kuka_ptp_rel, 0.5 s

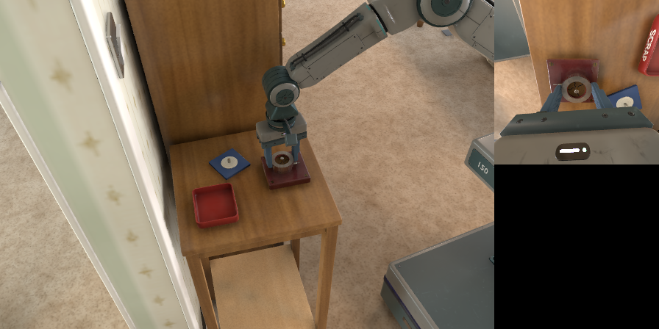R joints 42 52 28 76 -27 59 -95, 618 -270 51, 0 -1 -100, 100 -8 0, 56. Torso joints 510. Camera 937 482 889, -20 -66 -72, -93 36 -7

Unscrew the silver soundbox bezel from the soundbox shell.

PTP_REL {A1 6.39, A2 3.78, A3 12.54, A4 0.00, A5 -11.66, A6 3.89, A7 -51.21}
GRIP(46.1)
